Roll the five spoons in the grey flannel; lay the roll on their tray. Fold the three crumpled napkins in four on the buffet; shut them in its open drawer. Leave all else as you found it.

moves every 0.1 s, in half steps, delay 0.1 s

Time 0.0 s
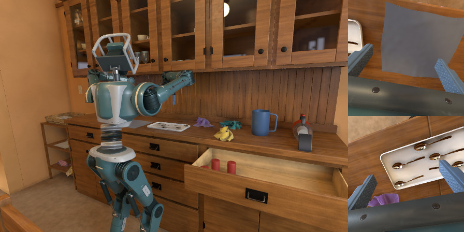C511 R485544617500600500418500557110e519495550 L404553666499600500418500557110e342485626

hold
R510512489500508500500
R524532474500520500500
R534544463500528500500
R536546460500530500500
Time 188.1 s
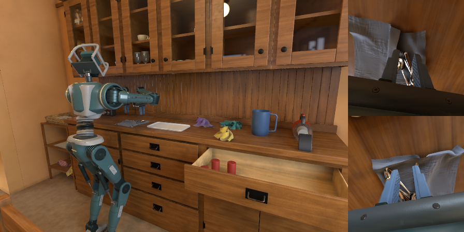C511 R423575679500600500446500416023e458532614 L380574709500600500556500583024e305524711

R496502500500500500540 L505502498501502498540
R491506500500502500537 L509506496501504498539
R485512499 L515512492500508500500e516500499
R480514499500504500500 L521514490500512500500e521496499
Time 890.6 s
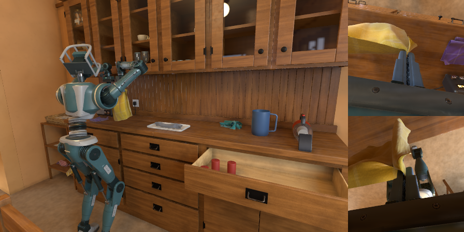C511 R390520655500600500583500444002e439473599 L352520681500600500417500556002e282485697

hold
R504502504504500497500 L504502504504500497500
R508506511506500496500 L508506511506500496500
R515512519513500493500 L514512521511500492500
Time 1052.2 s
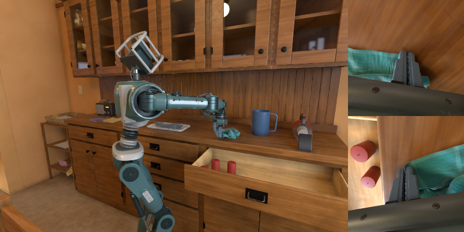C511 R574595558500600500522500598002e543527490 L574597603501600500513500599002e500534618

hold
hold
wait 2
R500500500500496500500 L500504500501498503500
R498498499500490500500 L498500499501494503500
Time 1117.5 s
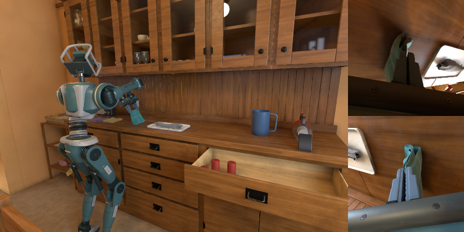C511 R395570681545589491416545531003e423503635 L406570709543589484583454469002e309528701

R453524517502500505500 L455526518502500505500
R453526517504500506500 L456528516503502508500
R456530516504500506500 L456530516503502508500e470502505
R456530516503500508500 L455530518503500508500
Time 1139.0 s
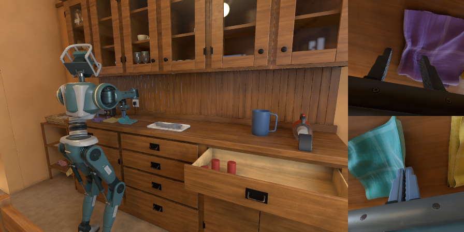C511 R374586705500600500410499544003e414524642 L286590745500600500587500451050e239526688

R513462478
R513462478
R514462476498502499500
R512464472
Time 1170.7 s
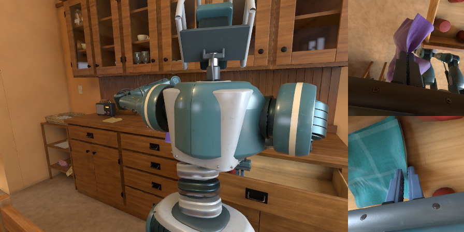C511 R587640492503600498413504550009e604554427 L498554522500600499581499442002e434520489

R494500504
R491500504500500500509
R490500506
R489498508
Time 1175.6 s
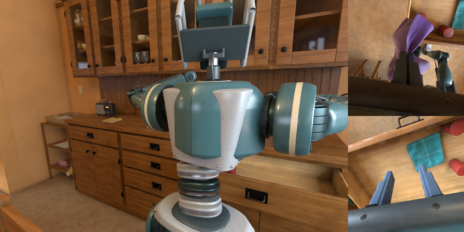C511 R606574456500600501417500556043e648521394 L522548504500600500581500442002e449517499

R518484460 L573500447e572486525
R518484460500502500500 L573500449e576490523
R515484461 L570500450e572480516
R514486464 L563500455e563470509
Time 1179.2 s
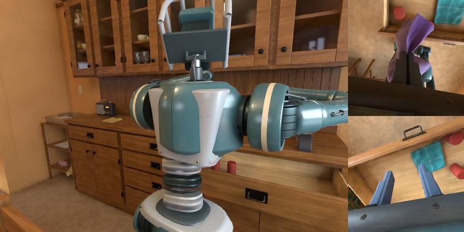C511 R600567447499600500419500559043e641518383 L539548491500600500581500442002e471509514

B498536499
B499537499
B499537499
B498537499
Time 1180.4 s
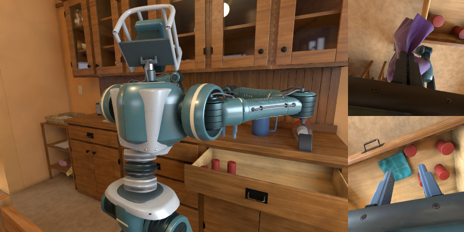C511 R562567471500600500420500559043e603518407 L502548516500600500581500441002e434509540

B499520499
B500515500
B500511500
B500506500
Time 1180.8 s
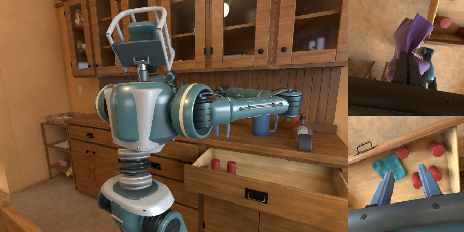C511 R556567476500600500420500559043e596518412 L495548521500600500580500441002e427509545

B500503500
B500503500
B500506500
B501511501
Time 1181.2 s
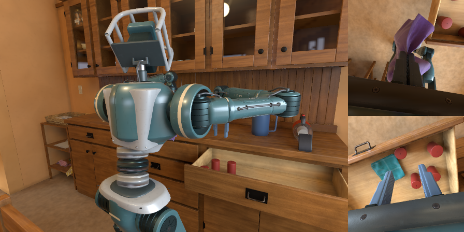C511 R554567477499600500420500560043e594518413 L494548521500600500580500441002e425509546

B502516501
B503520501
B503524502
B503527502
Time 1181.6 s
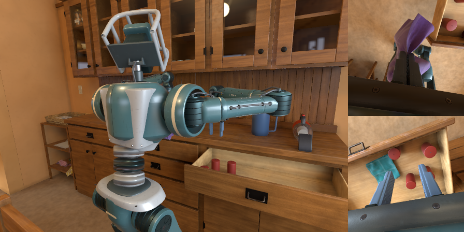C511 R549567482499600500419500559043e590518417 L489548527500600500581500441002e420509550

B504530502
B504532502
B504535503
B505536503
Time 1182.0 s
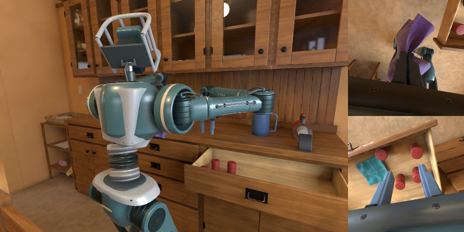C511 R539567492499600500419500559043e580518427 L478548536500600500581500441002e410509559

B505537503
B505537502
B505538502
B504538503
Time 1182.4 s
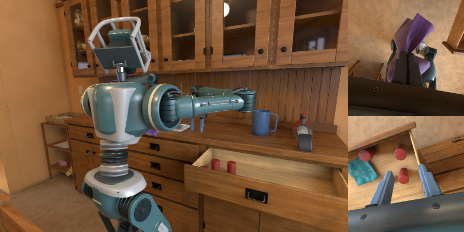C511 R527567504499600500419500558043e569518439 L465548548500600500582500442002e397509570

B504537503
B504534502
B504532502
B504530502
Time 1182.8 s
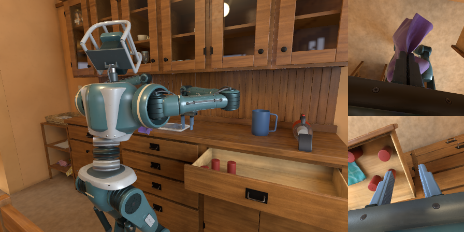C511 R514567515500600500418500557043e557518451 L453548558500600500582500443002e385509580

B504527502
B503523502
B502520502
B502516501
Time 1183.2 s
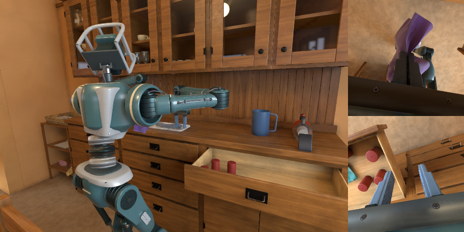C511 R506567523500600500418500557043e548518460 L444548566500600500582500443002e375509588

B502511501
B501507500
hold
B500502500
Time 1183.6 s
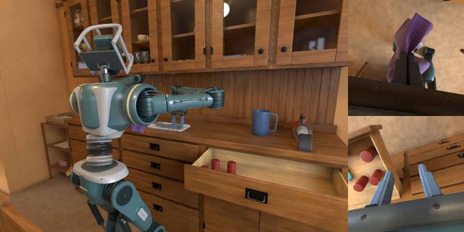C511 R502567527499600500418500557043e544518464 L441548569500600500582500443002e371509592

B502505501
B504510501
B505514501
B506517501
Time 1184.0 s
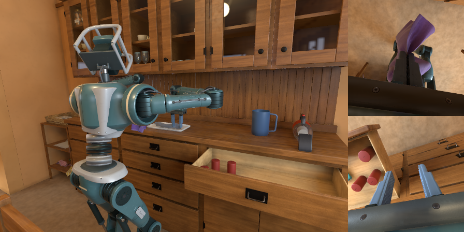C511 R501567529499600500418500557043e543518466 L439548572500600500583500443002e369509593

B507520501
B508524501
B509527501
B510529502
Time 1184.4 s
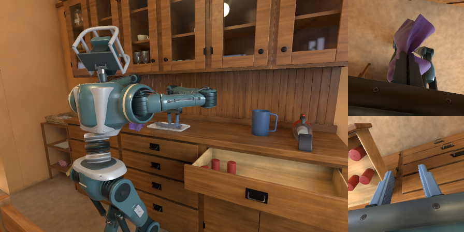C511 R495567537499600500417500556043e537518474 L433548580500600500583500444002e363509600

B511532502
B511534502
B512536502
B513537502
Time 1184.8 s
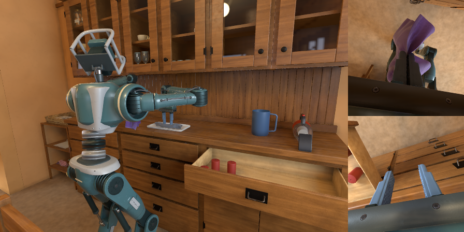C511 R485567550499600500417500556043e529518486 L423548592500600500583500444002e354509612

B513538502
B513538502
B513538502
B513538502
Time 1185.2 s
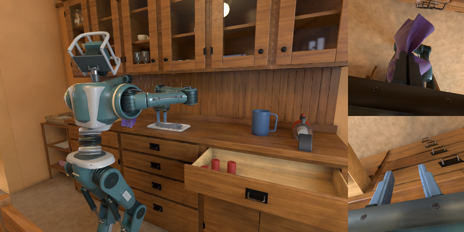C511 R474567564499600500417500555043e518518501 L412548606500600500583500445002e343509625

B513537502
B513537502
B512536502
B511534502
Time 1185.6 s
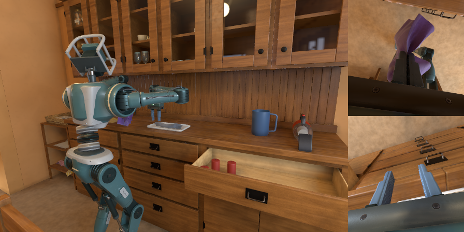C511 R464567578499600500416500555043e508518515 L401548620500600500584500445002e332509639

B511531502
B510529502
B509526502
B508523501
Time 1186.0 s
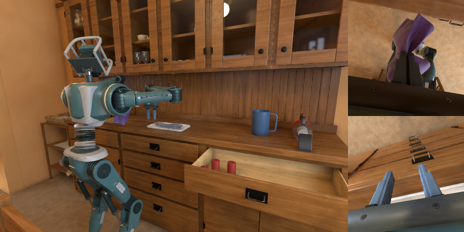C511 R454567590499600500416500554043e499518528 L392548631500600500584500446002e322509650

B507520501
B506517501
B504513501
B503509500
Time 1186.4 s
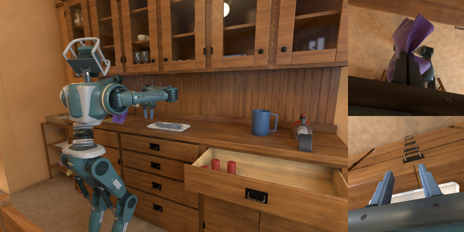C511 R449567597500600500416500554043e493518536 L386548638500600500584500446002e316509657

B502505500
hold
B502504501
B504509501
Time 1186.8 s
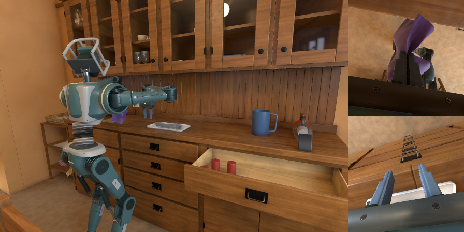C511 R448567599499600500416500554043e491518538 L384548640500600500584500446002e314509660

B508516502
B510521503
B513526503
B515529503
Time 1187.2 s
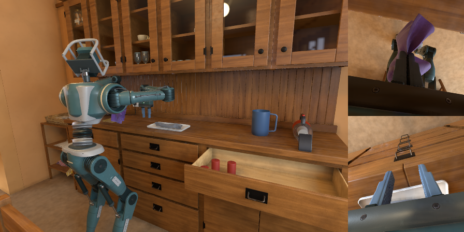C511 R443567606499600500415500553043e488518544 L380548647500600500585500447002e310509665

B516532504
B517534504
B517536504
B518536504
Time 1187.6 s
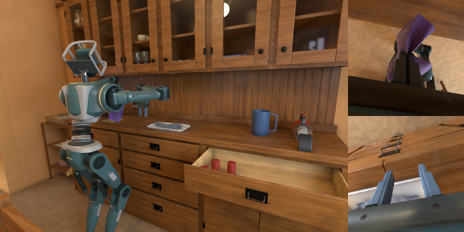C511 R434567621499600500415500553043e480518559 L370548661500600500585500448002e301509678

B517536505
B517534505
B516532504
B514528503
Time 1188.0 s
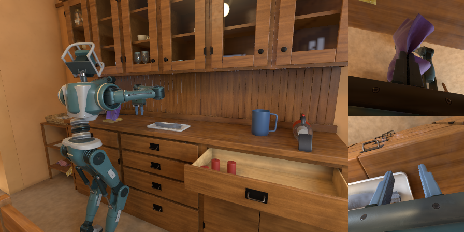C511 R424567637500600500414500551043e471518575 L360548675500600500586500449002e290509691

B512524503
B510520502
B507515502
B504509501
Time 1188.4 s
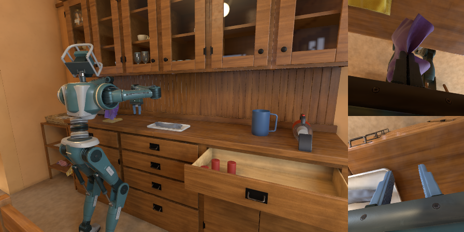C511 R418567647500600500414500551043e464518587 L353548685500600500586500449002e282509701

hold
hold
hold
hold
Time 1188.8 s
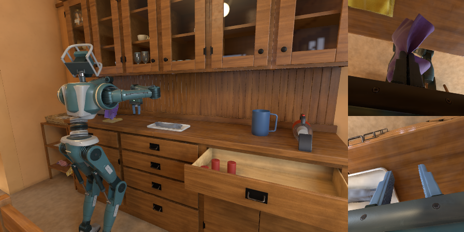C511 R417567648499600500414500551043e463518589 L352548686500600500586500450002e280509703

hold
hold
hold
hold
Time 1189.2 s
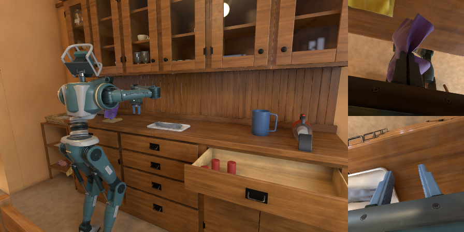C511 R417567648499600500414500551043e463518589 L352548686500600500586500450002e280509703

hold
hold
hold
hold
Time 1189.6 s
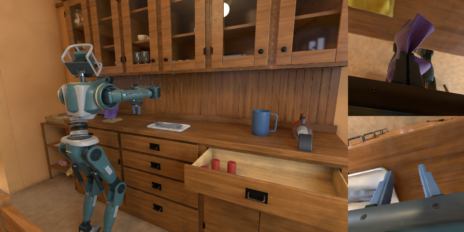C511 R417567648499600500414500551043e463518589 L352548686500600500586500450002e280509703

hold
hold
hold
hold
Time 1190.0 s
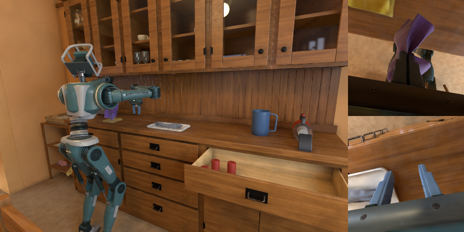C511 R417567648499600500414500551043e463518589 L352548686500600500586500450002e280509703

hold
hold
hold
R504500496 L506500496
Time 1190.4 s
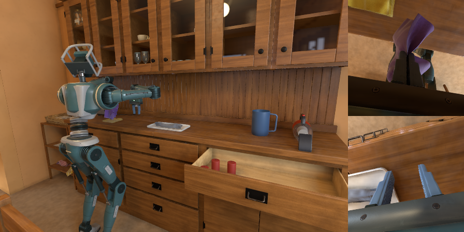C511 R417567648499600500414500551043e463518589 L352548686500600500586500450002e280509703

R507500490 L514500494
R514500485 L525500490499500497500
R521500477 L534502486497500496500
R527500469 L547502479497500496500
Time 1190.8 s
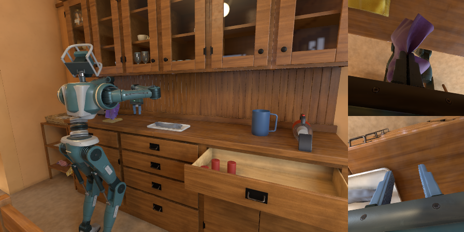C511 R419567646499600500414500551043e463518586 L356548685501600500586499450002e283509704

R533500461 L557502475498500495500
R540500455 L566502471496500494500
R542500452 L572502469496498494500
R543500450 L574502468496498494500e565490490
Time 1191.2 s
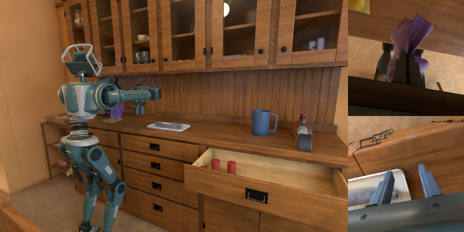C511 R426567637499600500414499551043e465519575 L369549679505600497586495450002e294509704

R543500450 L574502468496500494500
R542500452 L574502468496500491500
R541500454 L574504468495500488500
R538500456 L574504468492500485500
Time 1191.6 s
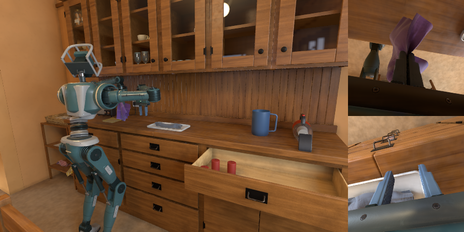C511 R436567626499600500414499551043e465520559 L385549672510599494586489450002e309508701

R535500457 L575504466490500484500
R533500461 L571506471492500485500
R531500464 L563506473492500485500
R526500471 L552504477494500486500e525508490
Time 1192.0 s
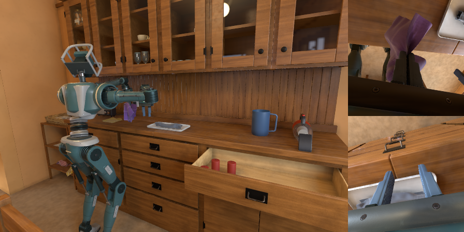C511 R443567617499600500414499551043e462520546 L401551665520597488584477451002e320512698

R518498478 L539504484495500488500e520506492
R512500486 L523504494496500491500e505508498
R506500492 L510506503494500490500e487516507
L497508514489500481500e463530520
